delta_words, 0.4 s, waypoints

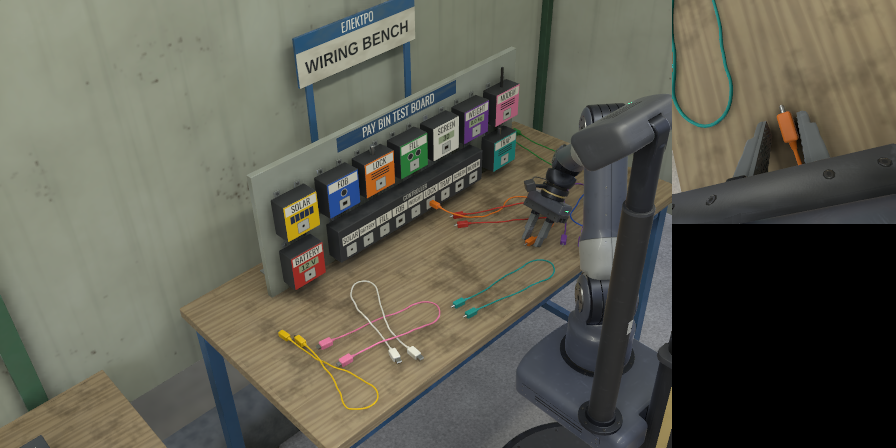R 413 1227 1571, -41 86 -29, -59 -1 81, 31. Base. Camera 1242, -5 58 81, 100 8 0

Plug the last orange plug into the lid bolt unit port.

R right 4 down 2 away 4 tipaway 0 open 1 B500500500
